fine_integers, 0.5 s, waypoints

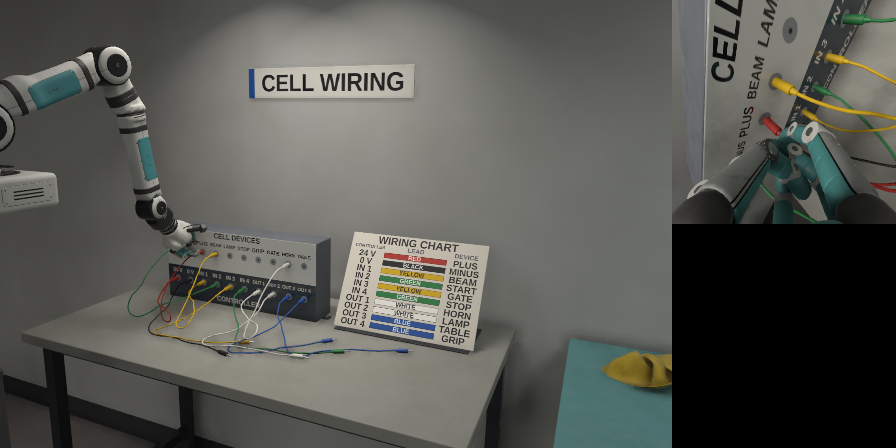R 662 -81 181, 70 0 -71, -57 59 -57, 17, tips 0 28 98, 5 0 142, -7 -11 122, -5 5 143, -26 -8 109. Base. Camera -724 -1244 643, 89 42 -20, 43 -90 1
66159,-8115,18056,-10935,21490,-4521,1658,0,2825,9843,474,-49,14202,-727,-1110,12155,-497,542,14283,-2559,-828,10854,0,0,0

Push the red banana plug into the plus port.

67331,-8116,18141,-10906,21431,-4555,1624,0,2756,9987,-577,310,13376,-925,-1314,11835,203,-458,13483,-2567,-829,10846,19,-1,1
